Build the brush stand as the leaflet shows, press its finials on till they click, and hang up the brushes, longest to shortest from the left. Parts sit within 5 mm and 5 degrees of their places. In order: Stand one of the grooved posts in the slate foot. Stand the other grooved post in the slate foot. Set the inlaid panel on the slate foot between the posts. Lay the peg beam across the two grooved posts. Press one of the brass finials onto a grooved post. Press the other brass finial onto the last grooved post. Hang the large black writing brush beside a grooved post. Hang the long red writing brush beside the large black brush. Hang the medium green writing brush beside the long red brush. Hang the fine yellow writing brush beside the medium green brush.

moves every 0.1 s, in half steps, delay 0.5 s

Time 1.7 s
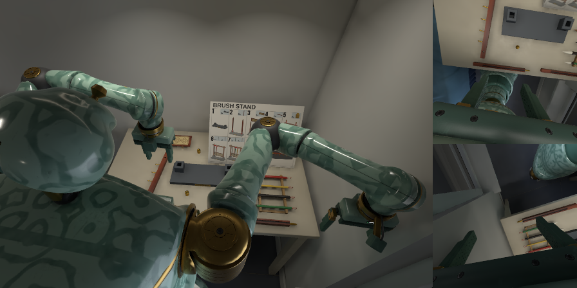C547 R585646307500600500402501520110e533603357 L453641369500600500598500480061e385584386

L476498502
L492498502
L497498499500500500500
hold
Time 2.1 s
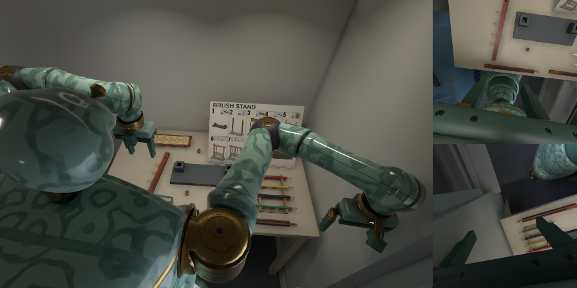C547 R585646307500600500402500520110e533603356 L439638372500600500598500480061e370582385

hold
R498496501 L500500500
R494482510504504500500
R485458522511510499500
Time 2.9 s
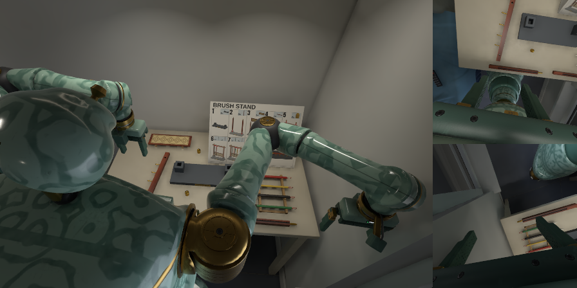C547 R585645307500600500402500520110e533603357 L434638372500600500598500481061e363583384

R435368523547540502500e446368472
R431370512549540503500e442374461
R432380500551538507500e444386451
R439398492549534507500e447400444
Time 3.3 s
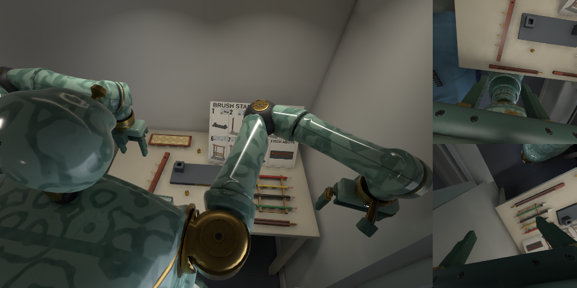C547 R578629315504599515406498535110e528590358 L434638372500600500598500481061e363583384

R447416485545528508500e452416444
R457438484536522508500e461438453
R471460488524514507500e475460466
R486480494514506504500
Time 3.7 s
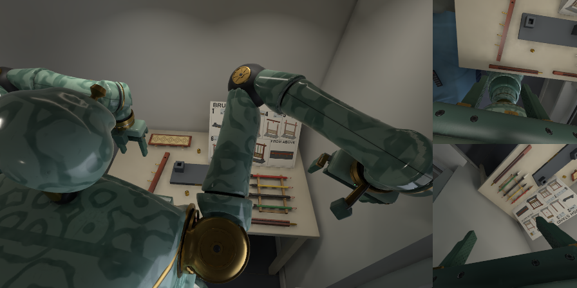C547 R564602319513588546420482557110e516564353 L434638372500600500598500481061e363583384

hold
hold
R500498500
hold
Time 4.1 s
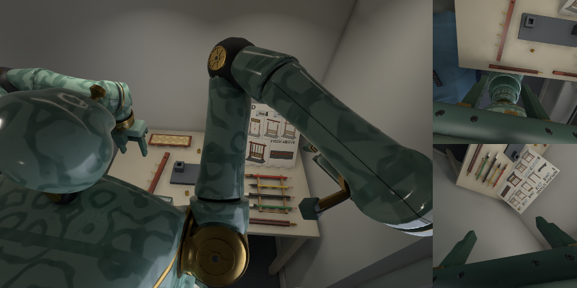C547 R554586316520572567434460563110e506547343 L434638372500600500598500481061e363583384

R499500498
R500504496496502502500
R500510491491502505500
R498518483483504507500
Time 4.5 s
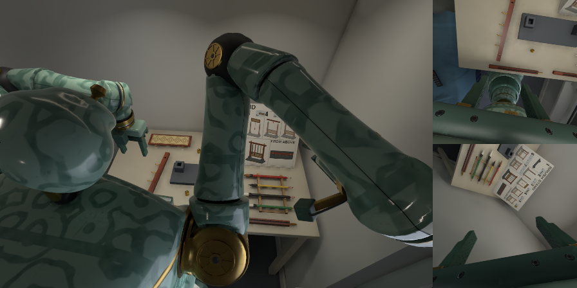C547 R553584316520570569435457563110e504544340 L434638372500600500598500481061e363583384

R497524474475506509500
R497528465466506514500
R494532455459508517500
R489530445453512518500e544558535
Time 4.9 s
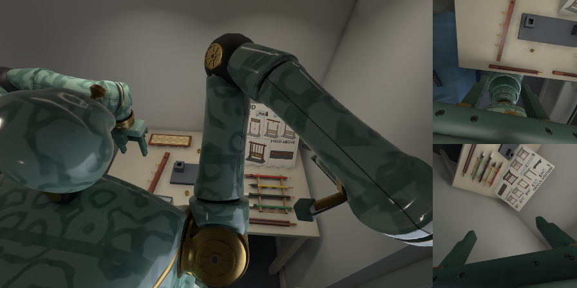C547 R553585315520571567436458564110e505544341 L434638372500600500598500481061e363583384

R482524437445514520500e548570535
R476514431438516524500e553582535
R467502427433520527500
R460486426428522530500
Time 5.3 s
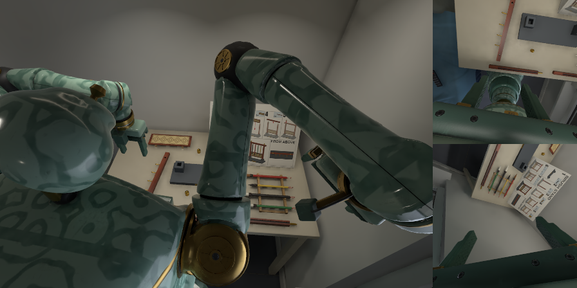C547 R552590309516585550442467574110e509549345 L434638372500600500598500481061e363583384

R452466433425526529500e555606518
R443446444419532530500e564618504
R437428463417536531500e562626496
R432414491412540531500e555628484
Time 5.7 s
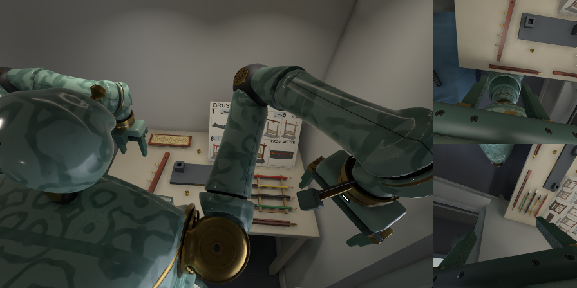C547 R547595296504599510455493589110e519563352 L434638372500600500598500481061e363583384

R429406524411544529500e554626469
R428406559410548526500e554624453
R430416594409552522500e553618438
R436436630409556517500e547610427
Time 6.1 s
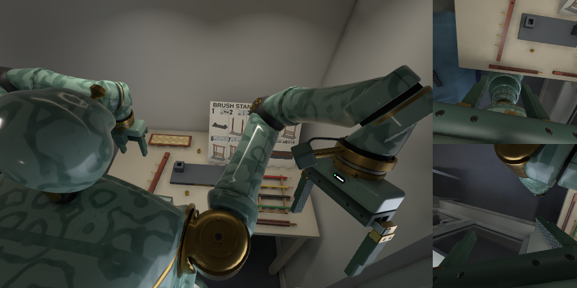C547 R536586283479587456472537588110e531586356 L434638372500600500598500481061e363583384

R442464658411558512500e542600418
R450502677414558505500e540588410
R460540683418556499500e537572405
R471580682420556491500e533560401
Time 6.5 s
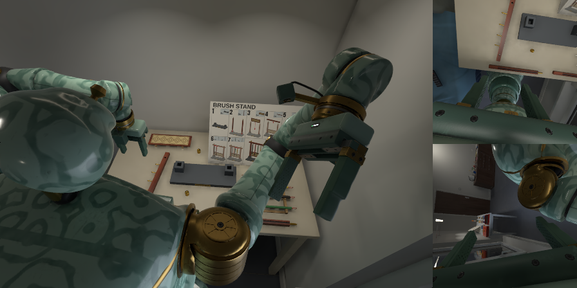C547 R521567291445539426484582555110e542612350 L434638372500600500598500481061e363583384

R481616667424552486500e530546400
R490646646429548482500e528534403
R498666624433544477500e524522410
R506680595438538474500e523510415
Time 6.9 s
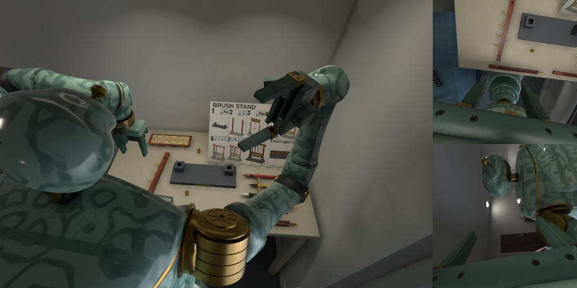C547 R510563326416491446490600498110e551634333 L434638372500600500598500481061e363583384

R510686565442534472500
R515678537449528473500
R518666517456522474500
R519646501462516475500
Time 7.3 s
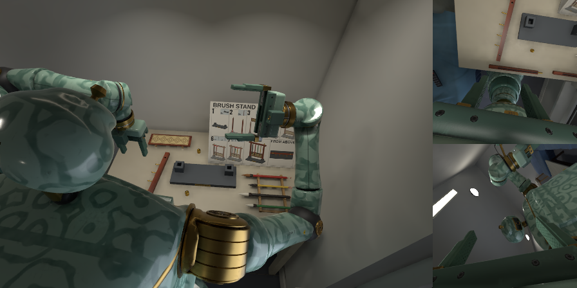C547 R506589361402482489490585449110e557644313 L434638372500600500598500481061e363583384

R517626489467514477500
R516600483473510480500
R513576482481506485500
R508550489488504491500
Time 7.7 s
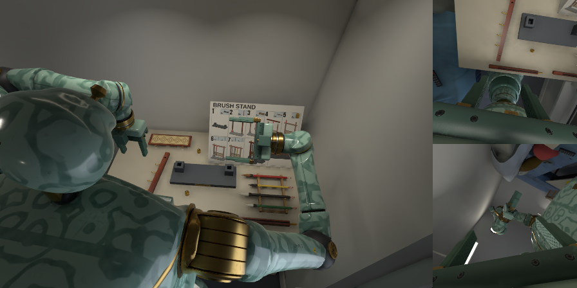C547 R509628373401501515489560421110e561646296 L434638372500600500598500481061e363583384

R503524494494502494500
hold
hold
hold
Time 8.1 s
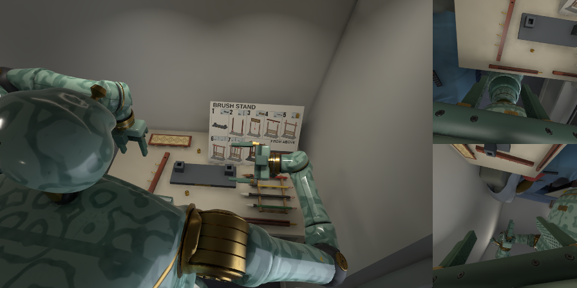C547 R513654371404520521489542410110e563644287 L434638372500600500598500481061e363583384

hold
hold
hold
hold
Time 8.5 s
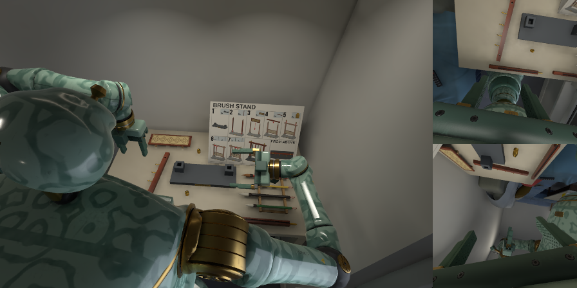C547 R514659369405524521489539409110e563643285 L434638372500600500598500481061e363583384

R503502496497500499500
R517530486488502491500
R548578463473508476500e515472469
R581620431458512459500e523456454
R604632406448510451500e525444453
R600610403452506453500e522442465
R575572423465504464500e518452479
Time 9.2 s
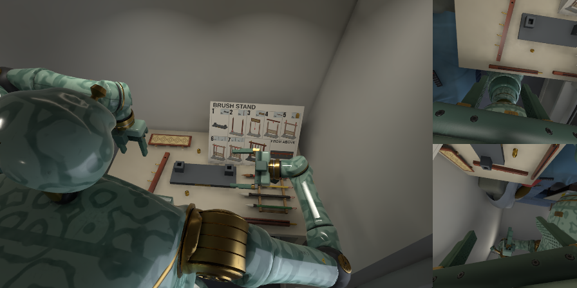C547 R514660369406526521490537408110e564643285 L434638372500600500598500481061e363583384

R538532461483500482500e509476491
R511510487494500492500
hold
hold
